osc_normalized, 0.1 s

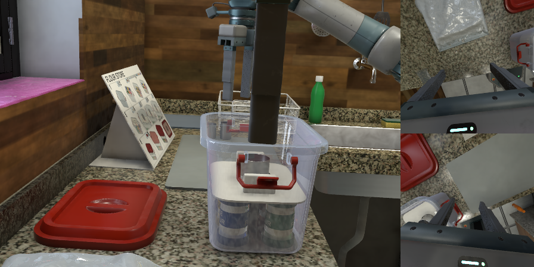R 544 -77 245, 2 0 -100, -49 -87 0, 69. L 481 555 310, 0 0 -100, 0 -100 0, 128. Base. Camera 485 1005 392, 13 -96 -23, -99 -14 4

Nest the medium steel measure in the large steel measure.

[0.032, -0.140, -0.038, 0.001, 0.007, 0.009, -0.08, 0.000, 0.000, 0.000, 0.000, 0.000, 0.000, -1.00, 0.000, 0.000, 0.000]
